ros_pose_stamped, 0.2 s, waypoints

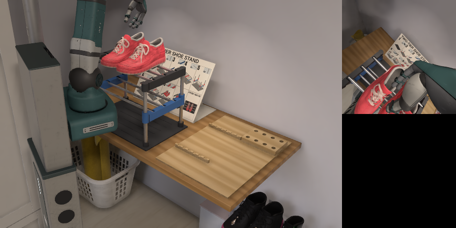R 373 308 457, -56 -23 -80, 74 30 -60, 35, tips 10 3 124, 24 51 125, 7 56 127. Base. Camera -290 -1239 929, 43 76 -48, 88 -48 2
pose: {position: {x: 0.3727, y: 0.3076, z: 0.4575}, orientation: {x: -0.531, y: -0.785, z: 0.264, w: 0.178}}
gripper: {position: 0.0354}
thumb: {thumb_x: 0.0104, thumb_y: 0.0032, thumb_z: 0.1243}
index: {index_x: 0.0238, index_y: 0.0509, index_z: 0.1253}
middle: {middle_x: 0.0075, middle_y: 0.0564, middle_z: 0.1266}
base: {forward: 0.0000, left: 0.0000, turn_left: 0.000}

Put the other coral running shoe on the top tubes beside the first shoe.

pose: {position: {x: 0.3736, y: 0.3052, z: 0.4664}, orientation: {x: -0.531, y: -0.785, z: 0.264, w: 0.178}}
gripper: {position: 0.0431}
thumb: {thumb_x: 0.0154, thumb_y: 0.0142, thumb_z: 0.1243}
index: {index_x: 0.0238, index_y: 0.0749, index_z: 0.1264}
middle: {middle_x: 0.0065, middle_y: 0.0774, middle_z: 0.1256}
base: {forward: 0.0002, left: 0.0001, turn_left: 0.000}
